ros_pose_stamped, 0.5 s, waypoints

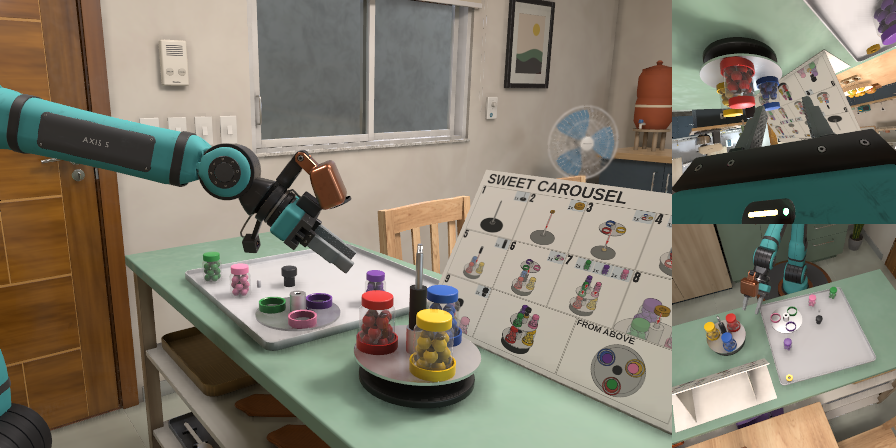R 630 -250 152, 72 -35 -61, 43 90 0, 50. Camera 328 -1010 400, 34 91 -23, 94 -35 0
pose: {position: {x: 0.6305, y: -0.2496, z: 0.1519}, orientation: {x: 0.198, y: 0.874, z: -0.100, w: 0.432}}
gripper: {position: 0.0498}

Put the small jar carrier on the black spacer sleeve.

pose: {position: {x: 0.5971, y: -0.1018, z: 0.1047}, orientation: {x: 0.191, y: 0.868, z: -0.098, w: 0.448}}
